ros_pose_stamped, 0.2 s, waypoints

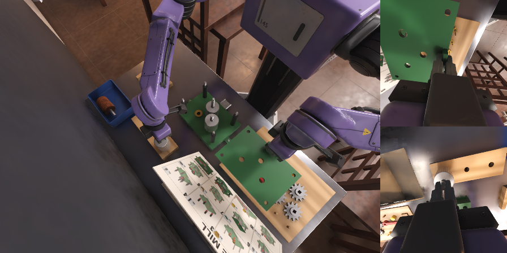R 639 9 126, 14 1 -99, 3 -100 0, 9. L 396 273 212, 0 0 -100, -100 -6 0, 10. Base. Camera 633 249 736, -16 -32 -93, -80 59 -6
right_pose: {position: {x: 0.6389, y: 0.0090, z: 0.1258}, orientation: {x: -0.997, y: -0.017, z: -0.069, w: 0.002}}
right_gripper: {position: 0.0093}
left_pose: {position: {x: 0.3959, y: 0.2731, z: 0.2123}, orientation: {x: 0.729, y: -0.685, z: -0.001, w: 0.002}}
left_gripper: {position: 0.0098}
base: {forward: 0.0000, left: 0.0000, turn_left: 0.000}

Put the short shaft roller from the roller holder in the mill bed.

right_pose: {position: {x: 0.6381, y: 0.0090, z: 0.1381}, orientation: {x: -0.997, y: -0.016, z: -0.071, w: 0.004}}
right_gripper: {position: 0.0003}
left_pose: {position: {x: 0.3955, y: 0.2724, z: 0.2151}, orientation: {x: 0.729, y: -0.685, z: 0.004, w: -0.004}}
left_gripper: {position: 0.0000}
